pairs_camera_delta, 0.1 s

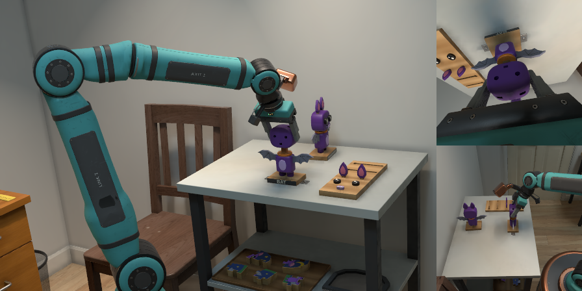R 197 -30 1782, 33 72 61, -83 -8 55, 75. Camera 642, -10 -95 -28

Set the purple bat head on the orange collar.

position x=+0 y=+6 z=+1 grip=-10
